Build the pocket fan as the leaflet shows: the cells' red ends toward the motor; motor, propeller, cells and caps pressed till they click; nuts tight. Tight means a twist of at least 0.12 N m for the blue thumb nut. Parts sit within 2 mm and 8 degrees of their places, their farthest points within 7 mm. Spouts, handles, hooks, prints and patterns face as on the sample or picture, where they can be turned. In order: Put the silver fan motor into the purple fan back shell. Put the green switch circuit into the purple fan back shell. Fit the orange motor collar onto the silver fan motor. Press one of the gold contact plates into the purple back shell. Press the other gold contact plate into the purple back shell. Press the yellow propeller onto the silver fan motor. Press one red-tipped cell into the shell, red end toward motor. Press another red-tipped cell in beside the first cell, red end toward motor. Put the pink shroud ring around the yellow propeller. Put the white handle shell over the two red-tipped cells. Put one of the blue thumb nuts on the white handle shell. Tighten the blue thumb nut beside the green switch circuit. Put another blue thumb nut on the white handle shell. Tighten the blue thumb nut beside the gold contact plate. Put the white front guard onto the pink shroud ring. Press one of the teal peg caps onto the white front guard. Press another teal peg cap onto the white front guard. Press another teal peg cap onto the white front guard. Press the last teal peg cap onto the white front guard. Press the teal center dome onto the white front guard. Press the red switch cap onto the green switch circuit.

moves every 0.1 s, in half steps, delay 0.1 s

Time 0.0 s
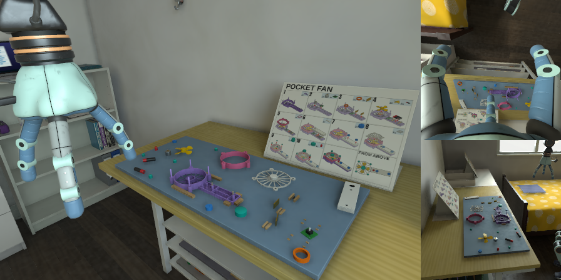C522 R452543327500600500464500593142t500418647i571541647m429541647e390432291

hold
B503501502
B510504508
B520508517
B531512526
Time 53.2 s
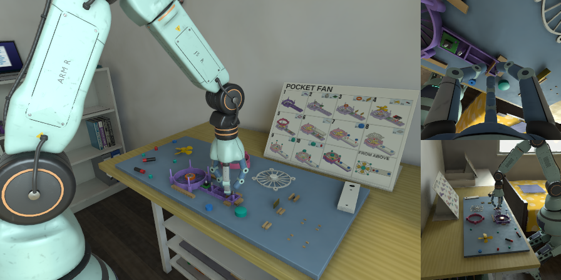C522 R508597402500600500579500439023t500482646i518510647m483510647e455472374

R534490488500408500500i499500500
R533494489500404500500
R531496490500402500500
R528496489500402500500
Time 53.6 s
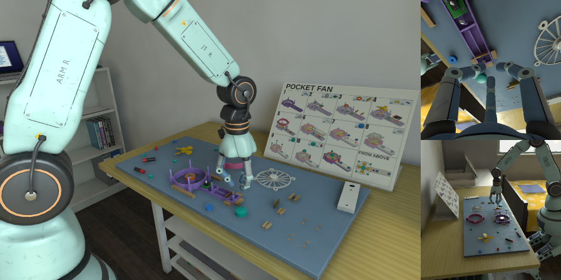C522 R514594400500600500600500500023t500481646i517510647m483510647e457473373

R526498490500404500500
R526498490499402498500
R526500490499402498500
R526500490500402500500
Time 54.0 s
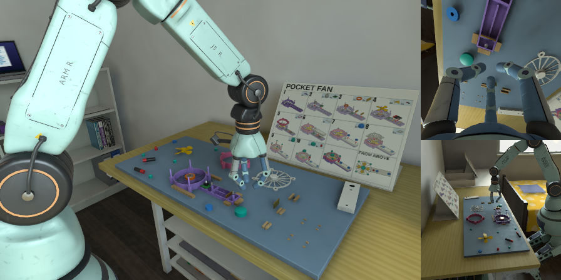C522 R520594397500600500575500567023t500481646i517510647m483510647e460474373

R527498492500402500500
R526500490499404498500
R526500490499404498500
R529500491500402500500
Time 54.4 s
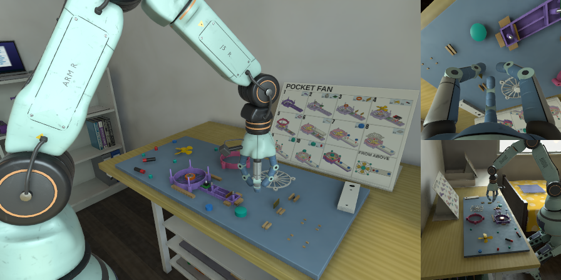C522 R526593395500600500511500599022t500481646i517510647m483510647e464476373

R533502489500402500500
R534506488500404500500
R532510487499416498500
R528516489499434498500
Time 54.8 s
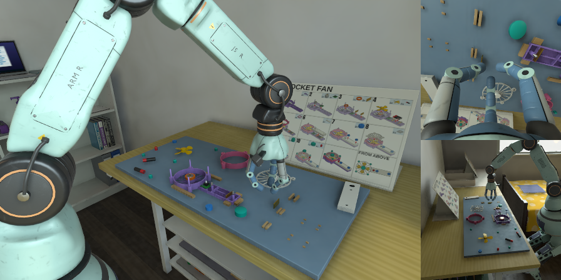C522 R533594393499600500441500581022t500481646i517510647m483510647e468478373

R518518495500462500500
R508516498500486500500
R502508499
hold
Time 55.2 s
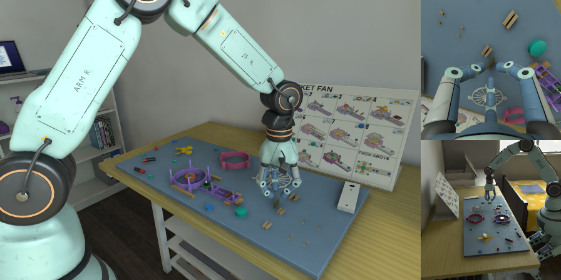C522 R537597391499600500418500558022t500481646i517510647m483510647e472481373

hold
hold
hold
R498516501500508500500
R497528502500516500500
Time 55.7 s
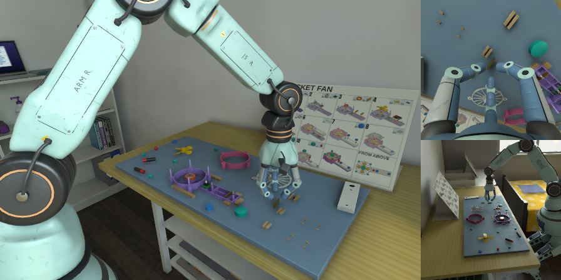C522 R537598391500600500419500559022t500481646i517510647m483510647e472481373

R497526502500512500500
R500518500
R500512500
R500510500
